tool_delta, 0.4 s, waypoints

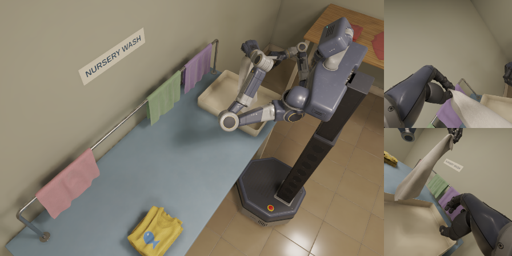R 509 1155 1395, -56 82 -14, -79 -57 -21, 42, tips 15 19 124, 23 75 125, 6 75 125, -10 40 66, -22 39 60. L 318 895 1198, -10 82 57, 14 57 -81, 0, tips 14 -37 125, 25 -47 125, 9 -50 127, -10 -43 56, -22 -42 51. Base. Camera 2218, 2 79 61, 100 -3 0

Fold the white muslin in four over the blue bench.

R499499500500500500501t500500500i500500500m500500500r500500500l500500500 L501499500500500500500t503480493i497507497m497509495r500500500l500500500 B500542500
